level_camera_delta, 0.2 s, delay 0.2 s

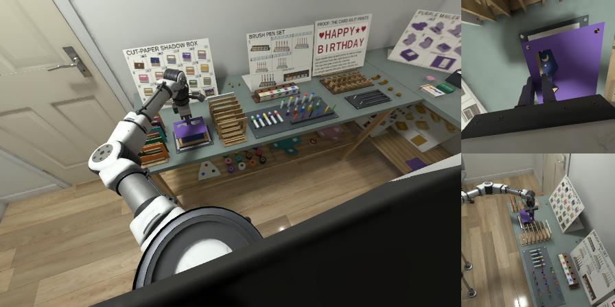R -202 579 583, 1 100 3, 31 2 -95, 15. Base. Camera 641, 0 82 57, 100 0 0

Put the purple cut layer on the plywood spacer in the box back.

R504492500500500500485 B500500500
